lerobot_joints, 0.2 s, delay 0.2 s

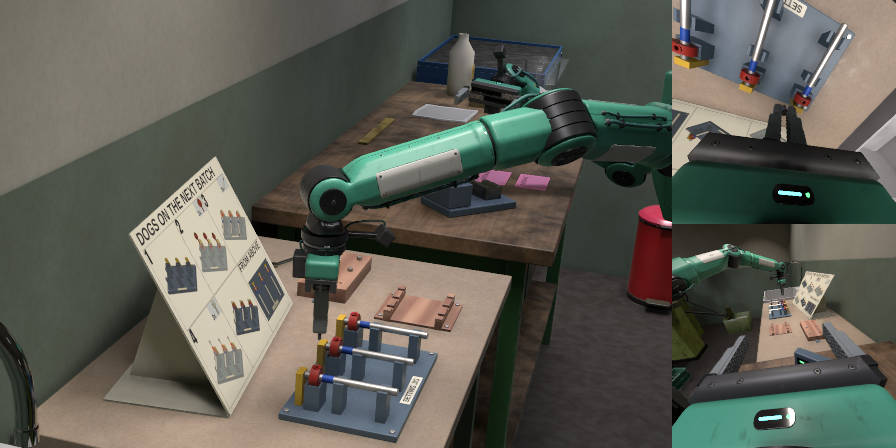R joints 48 23 -32 93 -62 71 -58, 591 -9 296, -19 98 -7, 98 19 7, 110. L joints -40 106 0 43 -49 74 164, 394 907 134, 0 -1 -100, -52 86 -1, 8. Torso joints 655. Base. Camera -426 2154 812, 51 -79 -33, -83 -56 6
{"right_j1.pos": 48.2, "right_j2.pos": 22.8, "right_j3.pos": -31.8, "right_j4.pos": 93.0, "right_j5.pos": -61.7, "right_j6.pos": 70.6, "right_j7.pos": -58.4, "right_grip.pos": 100, "left_j1.pos": -40.1, "left_j2.pos": 106.4, "left_j3.pos": -0.3, "left_j4.pos": 43.1, "left_j5.pos": -49.3, "left_j6.pos": 73.6, "left_j7.pos": 164.0, "left_grip.pos": 8, "t1.pos": 654.8, "forward.pos": 0.0, "left.pos": 0.0, "turn_left.pos": 0.0}

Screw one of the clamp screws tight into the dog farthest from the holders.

{"right_j1.pos": 48.1, "right_j2.pos": 22.8, "right_j3.pos": -31.8, "right_j4.pos": 93.1, "right_j5.pos": -61.7, "right_j6.pos": 70.6, "right_j7.pos": -58.5, "right_grip.pos": 100, "left_j1.pos": -56.2, "left_j2.pos": 107.5, "left_j3.pos": 4.4, "left_j4.pos": 32.2, "left_j5.pos": -38.1, "left_j6.pos": 73.7, "left_j7.pos": 159.3, "left_grip.pos": 0, "t1.pos": 655.3, "forward.pos": 0.0, "left.pos": -0.1, "turn_left.pos": 0.0}
